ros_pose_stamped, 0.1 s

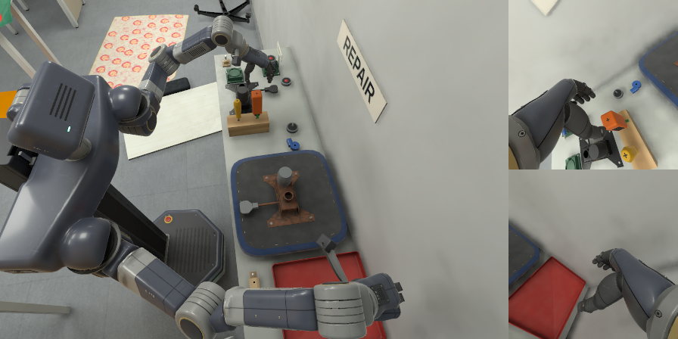R 682 -323 389, 0 0 -100, 98 21 0, 88, tips 15 -4 124, 21 99 126, 4 99 125, -12 99 122, -28 99 105. L 488 433 299, 0 0 -100, -99 -14 0, 66, tips 15 -6 125, 21 -87 126, 4 -88 125, -12 -88 122, -27 -88 110. Base. Camera 460 -374 1039, 0 49 -87, 100 -3 -2
right_pose: {position: {x: 0.6820, y: -0.3233, z: 0.3892}, orientation: {x: 0.628, y: 0.778, z: -0.001, w: 0.000}}
right_gripper: {position: 0.0881}
right_thumb: {thumb_x: 0.0152, thumb_y: -0.0044, thumb_z: 0.1242}
right_index: {index_x: 0.0210, index_y: 0.0986, index_z: 0.1255}
right_middle: {middle_x: 0.0040, middle_y: 0.0988, middle_z: 0.1253}
right_ring: {ring_x: -0.0124, ring_y: 0.0991, ring_z: 0.1216}
right_little: {little_x: -0.0283, little_y: 0.0992, little_z: 0.1051}
left_pose: {position: {x: 0.4878, y: 0.4332, z: 0.2993}, orientation: {x: 0.756, y: -0.655, z: 0.000, w: 0.000}}
left_gripper: {position: 0.0660}
left_thumb: {thumb_x: 0.0146, thumb_y: -0.0065, thumb_z: 0.1248}
left_index: {index_x: 0.0210, index_y: -0.0874, index_z: 0.1258}
left_middle: {middle_x: 0.0041, middle_y: -0.0876, middle_z: 0.1254}
left_ring: {ring_x: -0.0124, ring_y: -0.0883, ring_z: 0.1216}
left_little: {little_x: -0.0269, little_y: -0.0875, little_z: 0.1097}
base: {forward: 0.0000, left: 0.0000, turn_left: 0.000}

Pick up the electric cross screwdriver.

right_pose: {position: {x: 0.6817, y: -0.3234, z: 0.3767}, orientation: {x: 0.629, y: 0.778, z: -0.001, w: 0.001}}
right_gripper: {position: 0.0879}
right_thumb: {thumb_x: 0.0152, thumb_y: -0.0045, thumb_z: 0.1242}
right_middle: {middle_x: 0.0040, middle_y: 0.0987, middle_z: 0.1253}
right_ring: {ring_x: -0.0125, ring_y: 0.0992, ring_z: 0.1217}
right_little: {little_x: -0.0282, little_y: 0.0992, little_z: 0.1055}
left_pose: {position: {x: 0.4874, y: 0.4331, z: 0.2864}, orientation: {x: 0.756, y: -0.655, z: 0.000, w: 0.001}}
left_gripper: {position: 0.0661}
left_thumb: {thumb_x: 0.0147, thumb_y: -0.0062, thumb_z: 0.1248}
left_index: {index_x: 0.0210, index_y: -0.0875, index_z: 0.1258}
left_middle: {middle_x: 0.0041, middle_y: -0.0880, middle_z: 0.1254}
left_ring: {ring_x: -0.0125, ring_y: -0.0881, ring_z: 0.1216}
left_little: {little_x: -0.0270, little_y: -0.0902, little_z: 0.1089}
